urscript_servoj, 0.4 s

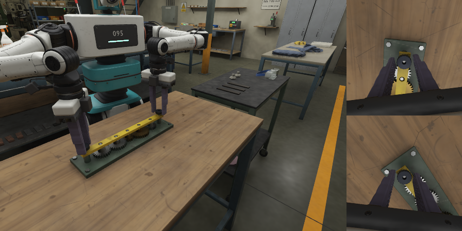R joints 70 56 -65 100 -99 100 166, 468 -310 78, 0 0 -100, -82 57 0, 39. L joints 88 16 -89 97 -92 91 -166, 420 17 77, 0 0 -100, 92 39 0, 39. Torso joints 379. Base. Camera 1001 -416 443, -66 58 -48, 66 76 2
servoj([1.2302, 0.9785, -1.1418, 1.7422, -1.7339, 1.7402, 2.8924]) # right
rq_move(177) # right
servoj([1.5316, 0.2876, -1.5499, 1.7012, -1.6076, 1.5841, -2.8990]) # left
rq_move(177) # left
set_torso([0.379])
set_base([0.000, 0.000, 0.0000])

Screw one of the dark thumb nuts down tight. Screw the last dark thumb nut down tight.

servoj([1.2382, 0.9817, -1.1551, 1.7445, -1.7287, 1.7334, 2.3843]) # right
servoj([1.5261, 0.2828, -1.5454, 1.6974, -1.6111, 1.5938, -2.3876]) # left
set_base([0.000, 0.000, -0.0001])
